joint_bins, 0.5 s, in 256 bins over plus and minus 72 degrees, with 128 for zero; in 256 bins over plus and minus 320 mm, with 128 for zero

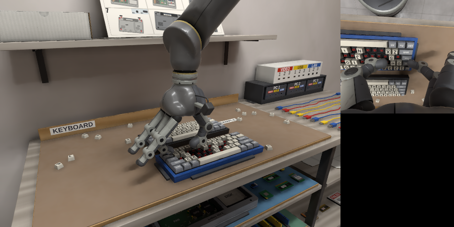R joints 41 25 38 120 -32 48 -71, 512 -55 65, 1 4 -100, 38 92 4, 49, tips 0 -36 159, 30 125 157, 0 36 164, -30 125 157. Torso joints 686. Base. Camera 203 349 352, 61 -71 -35, -76 -65 -2

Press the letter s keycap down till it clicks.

132 128 135 128 138 125 123 118 128 125 132 128 128 128 128 129 129 128 128 128 128 128 128 128
